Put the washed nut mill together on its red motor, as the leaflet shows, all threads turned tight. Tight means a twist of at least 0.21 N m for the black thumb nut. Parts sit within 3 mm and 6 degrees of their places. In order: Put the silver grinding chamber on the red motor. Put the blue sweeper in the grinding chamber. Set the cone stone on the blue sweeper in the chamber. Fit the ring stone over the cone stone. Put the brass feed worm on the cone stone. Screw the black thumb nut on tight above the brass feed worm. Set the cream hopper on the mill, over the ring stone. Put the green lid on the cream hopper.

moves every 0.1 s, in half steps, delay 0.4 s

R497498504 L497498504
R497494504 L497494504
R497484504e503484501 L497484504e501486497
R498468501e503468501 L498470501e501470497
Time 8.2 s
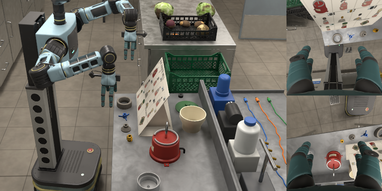C533 R464738616500600500510500600111t519434631i519566631m481566631r481434631e391704603 L486731719500600500490500400112t519566631i519434631m481434631r481566631e463688792

R498450501e503450501 L498452501e501454497
R496436502e503438501 L496436502e500442496
R496428502e503434501 L497428504e498438496
R497430504e503436501 L497432504e498438496
R497436504e503438501 L497438504e500442496
R499440503e503440501 L498442501e501444497
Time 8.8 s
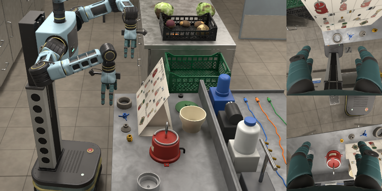C533 R464734616500600500510500600111t519434631i519566631m481566631r481434631e391700603 L486727719500600500490500400112t519566631i519434631m481434631r481566631e463684792

R498440501e503438501 L498440501e501442497
R498438501e503438501 L498438501e501440497
R496438502e500438500 L497438504e501440497
R497440504e500438500 L497440504e502442499
R497442504e500438500 L497444504e502442499
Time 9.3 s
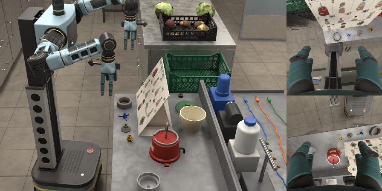C533 R464722616500600500510500600111t519434631i519566631m481566631r481434631e391688604 L486715719500600500490500400112t519566631i519434631m481434631r481566631e463673791

R497452504e500442500 L497452504e503446501
R497466504e500458500 L497466504e502460499
hold
hold
hold
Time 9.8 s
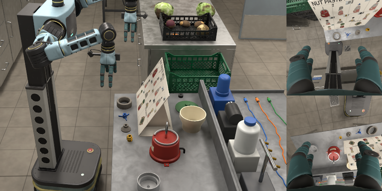C533 R464710616500600500510500600111t519434631i519566631m481566631r481434631e391677604 L486703719500600500490500400112t519566631i519434631m481434631r481566631e463661791

hold
hold
B500498502
B501491508
B503480516
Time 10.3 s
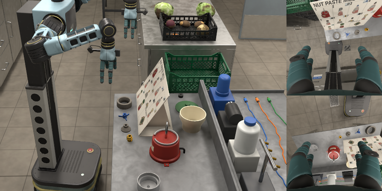C533 R464706616500600500510500600111t519434631i519566631m481566631r481434631e391672603 L486699719500600500490500400112t519566631i519434631m481434631r481566631e463656792

B505470524
B507461531
B508453538
B509448543
B510445545
B510444546
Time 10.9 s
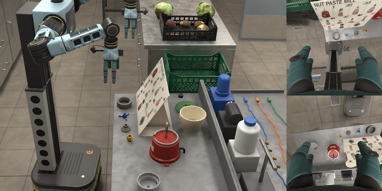C533 R469705614500600500506500600111t519434631i519566631m481566631r481434631e397672597 L486699718500600500494500400112t519566631i519434631m481434631r481566631e461656788

B510444546
B510446546
B507448544
B505457534
R479500475 B504466525
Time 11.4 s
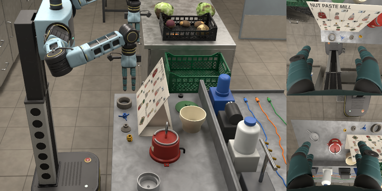C533 R489706601500600500491500600111t519434631i519566631m481566631r481434631e420672575 L491699706500600500509500400112t519566631i519434631m481434631r481566631e455656773

B505477518
B505489509
hold
hold
hold
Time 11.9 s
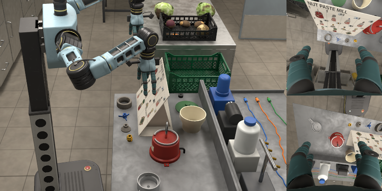C533 R507706592500600501477499597111t519434631i519566631m481566631r481434631e441676556 L494698696500600501523501403112t519566631i519434631m481434631r481566631e450655757

R490500490
hold
hold
hold
hold
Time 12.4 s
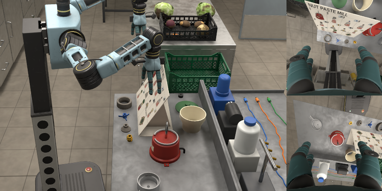C533 R511705595500600500475500597111t519434631i519566631m481566631r481434631e445676555 L496699699500600500525500403112t519566631i519434631m481434631r481566631e451655757

hold
hold
hold
hold
L501502493
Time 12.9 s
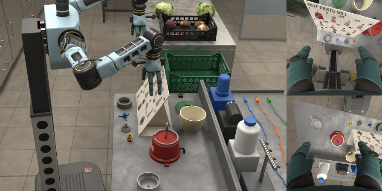C533 R512706593500600500475500597111t519434631i519566631m481566631r481434631e445676555 L497699698499600500525500403112t519566631i519434631m481434631r481566631e451655756

hold
R495512491t500501500i500499500m500499500r500501500 L496502497
R495532482500498500500
R496560468500494500500 L495500498
R497590452500490500500
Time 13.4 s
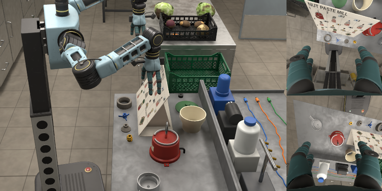C533 R511706594500600500475500597111t519434631i519566631m481566631r481434631e445676555 L496699698500600500525500403112t519566631i519434631m481434631r481566631e451655756

R499612439500486500500
R498626433500482500500e488512495 Le500510512
R497630431499480498500
R497632431499480498500
R497632431499478498500
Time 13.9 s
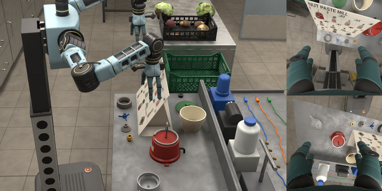C533 R512715590500600500472500596111t519435631i519565631m481565631r481435631e441683553 L496699698500600500525500403112t519566631i519434631m481434631r481566631e450655756

R499634430499478498500
R499634430499478498500
R499634430499478498500
R499634430499478498500
R499634430501476497500
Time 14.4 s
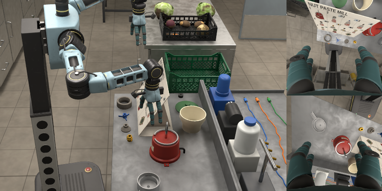C533 R512737579499600500461500592111t519435631i519565631m481565631r481435631e436686552 L496699698500600500525500403112t519566631i519434631m481434631r481566631e450655756

R499632432501478497500
R500632429499478498500e581488527 Le500512513
R501632431499480498500
R502634433499482498500
R502628440501484497500
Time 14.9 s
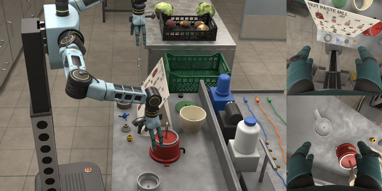C533 R512763566499600500448499585111t519435631i519565631m481565631r481435631e437686552 L496699698500600500525500403112t519566631i519434631m481434631r481566631e450655756

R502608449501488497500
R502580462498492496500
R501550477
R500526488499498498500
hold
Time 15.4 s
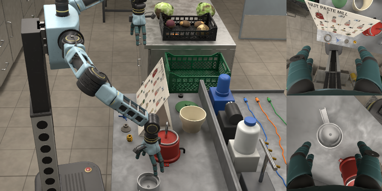C533 R512787553499600500437499578111t519435631i519565631m481565631r481435631e450686557 L496699698500600500525500403112t519566631i519434631m481434631r481566631e450655756

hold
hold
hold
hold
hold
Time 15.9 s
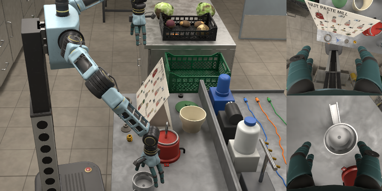C533 R512797549500600500434500575111t519435631i519565631m481565631r481435631e456690561 L496699698500600500525500403112t519566631i519434631m481434631r481566631e450655756

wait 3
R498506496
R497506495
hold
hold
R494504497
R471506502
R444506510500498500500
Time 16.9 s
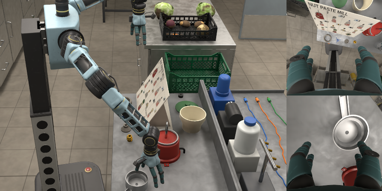C533 R512798549500600500434500575111t519435631i519565631m481565631r481435631e456690561 L496699698500600500525500403112t519566631i519434631m481434631r481566631e450655756

R423506517
R418508517
R439522513502498499500
R464540506
R485552501e533526519
R495556498
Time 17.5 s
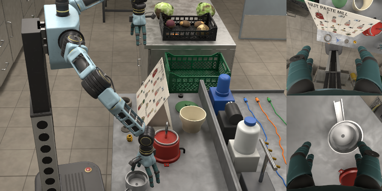C533 R506798550500600499434500575111t519435631i519565631m481565631r481435631e451688558 L496699698500600500525500403112t519566631i519434631m481434631r481566631e450655756

R497550499
R498542496
R498528496
hold
hold
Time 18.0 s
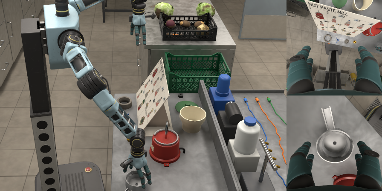C533 R498804552500600500433500574111t519435631i519565631m481565631r481435631e449689557 L496699698500600500525500403112t519566631i519434631m481434631r481566631e450655756

hold
hold
Rt500505500i500495500m500495500r500505500
hold
hold
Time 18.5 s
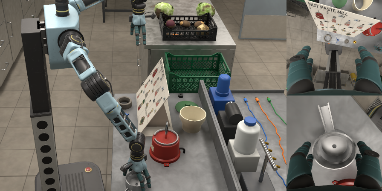C533 R498809552500600500433500574111t519435631i519565631m481565631r481435631e452692559 L496699698500600500525500403112t519566631i519434631m481434631r481566631e450655756

Rt500504500i500496500m500496500r500504500
Rt500504500i500496500m500496500r500504500
Rt500504500i500496500m500496500r500504500
Rt500504500i500496500m500496500r500504500
Rt500504500i500496500m500501500r500504500
Rt500506501i500490502m500490502r500510502
Rt500521502i500467501m500466501r500533501
Rt500535498i500445492m500444492r500554492
Rt500540496i500440488m500439488r500560488
R500502496
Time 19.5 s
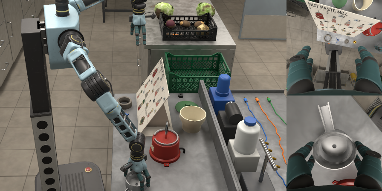C533 R498809552500600500433500575094t519445631i519556631m481557631r481445631e452692559 L496699698500600500525500403112t519566631i519434631m481434631r481566631e450655756

R501480497500502500500
R504452503500508500500
R513420520501516502500
R525394539501526502500
R539384559501534502500
R547382570500540500500
R554386578500544500500
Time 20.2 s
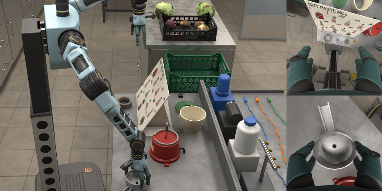C533 R498805553500600500435500576089t519448631i519554632m481554632r481447632e450691558 L496699698500600500525500403112t519566631i519434631m481434631r481566631e450655756

R556388581500546500500
R557388583500548500500
R555388584502548499500
R556390586502548499500
R557392588502550499500
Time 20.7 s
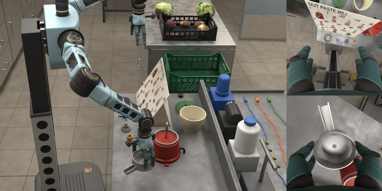C533 R507781567499600500457500590089t519448631i519554632m481554632r481447632e442684554 L496699698500600500525500403112t519566631i519434631m481434631r481566631e450655756

R560402595500550500500
R564416602500550500500
R569442610500546500500e618492566
R570466612502544499500e623492579
R563488600502536499500e612492580
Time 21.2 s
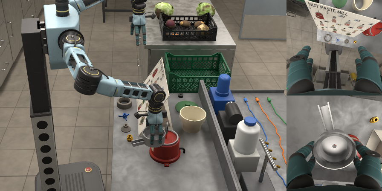C533 R518762582500600500486500599089t519448631i519554632m481554632r481447632e445683555 L496699698500600500525500403112t519566631i519434631m481434631r481566631e450655756

R550502580502526499500
R529506550
R513504525
R502502508
hold
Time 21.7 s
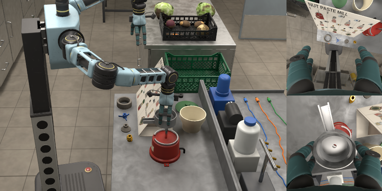C533 R531753602499600500515500599089t519448631i519554632m481554632r481447632e460681563 L496699698500600500525500403112t519566631i519434631m481434631r481566631e450655756

hold
hold
hold
hold
hold
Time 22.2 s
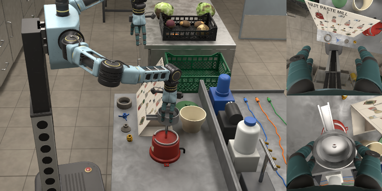C533 R534754608500600500519500598089t519448631i519554632m481554632r481447632e466681567 L496699698500600500525500403112t519566631i519434631m481434631r481566631e450655756

Ri501441488m501441488r501558488
hold
R495496496i501441488m501441488r501558488
Ri501441488m501441488r501558488
Ri501441488m501441488r501558488
Ri501441488m501441488r501558488
Ri501441488m501441488r501558488
Ri501441488m501441488r501558488
Ri502441488m502441488r502558488
R495500496i502441488m502441488r502558488
R493506495500502500500i502441488m502441488r502558488
R489514497i502441488m502441488r502558488
R489520497i502441488m502441488r502558488
R491526496500502500500i502441488m502441488r502558488
R494540497i502441488m502441488r502558488
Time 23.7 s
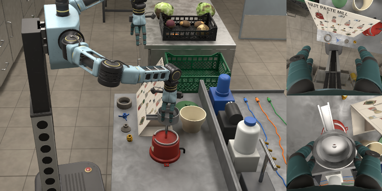C533 R534754607500600500519500598089t519448631i519554632m481554632r481447632e466681567 L496699698500600500525500403112t519566631i519434631m481434631r481566631e450655756

R495558496i502441488m502441488r502558488
R496588497i502441488m502441488r502558488
R496610497i502441488m502441488r502558488
R495612496i502441488m502441488r502558488
R495598496t498538496i502441488m502441488r502558488
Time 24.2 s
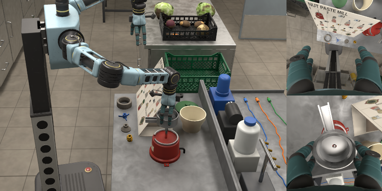C533 R533759607500600500521500598089t519448631i519554632m481554632r481447632e466682567 L496699698500600500525500403112t519566631i519434631m481434631r481566631e450655756

R495576496i502441488m502441488r502558488
R494554497i502441488m502441488r502558488
R495532498i502441488m502441488r502558488
R496516497i502441488m502441488r502558488
Ri502441488m502441488r502558488
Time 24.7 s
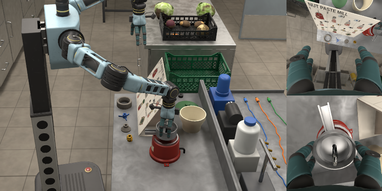C533 R533778607499600500521500598089t519448631i519554632m481554632r481447632e469688571 L496699698500600500525500403112t519566631i519434631m481434631r481566631e450655756

Ri502441488m502441488r502558488
Ri502441488m502441488r502558488
Ri502441488m502441488r502558488
R497502495t499529499i502454495m502454495r502545495 L497504499
R497502495500502500500t500510501i501484501m501484501r501516501 L492512514500494500500
Rt500499500i500501500m500501500r500499500 L483524536500488500500
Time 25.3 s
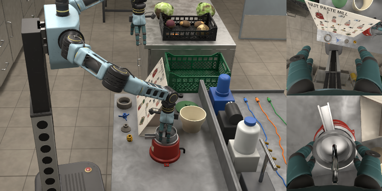C533 R533784608500600500521500598089t519448631i519554632m481554632r481447632e471691573 L496699698500600500525500403112t519566631i519434631m481434631r481566631e450655756

Rt500497500i500503500m500503500r500497500 L474538564500480500500
R496496497500498500500t500495501i500504501m500504501r500495501 L465550590500470500500
R496476497t499488500i500510500m500509500r500489500 L459558604500462500500
R493454499500496500500i500510500m500510500 L455564611500456500500
R478440505500488500500t499493499i500505499m500506499r500494499 L456564608501454502500
R457440512500478500500m500501499 L457562605503452501500
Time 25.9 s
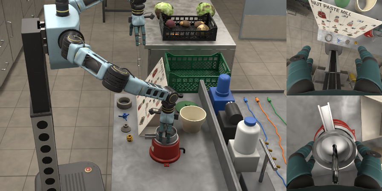C533 R533784607500600500521500598095t519446631i519557631m481557631r481445632e471691573 L495702703500600500530500405112t519566631i519434631m481434631r481566631e449656761

R426452531501466502500 L458560603501452502500
R400470547501458502500t500501500m500499500 L460558602500450500500
R388490566501454502500e499490498 L458560603501450502500e415538569
R385506578501452502500 L459560604501450502500e414536560
R396520589501450502500 L458562607503452501500
